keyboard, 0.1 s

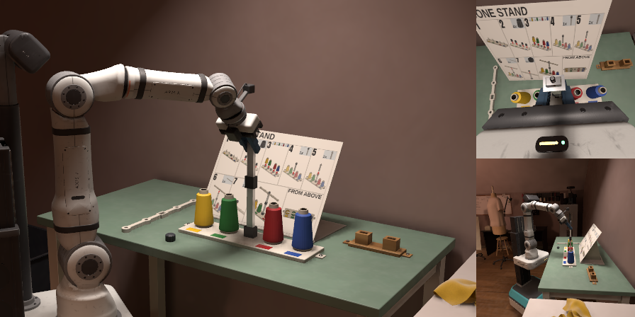R 40 388 1786, 37 77 52, 82 -1 -57, 19. Base. Camera 655, 0 23 97, 100 -1 0

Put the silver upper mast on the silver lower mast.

> f5 x18
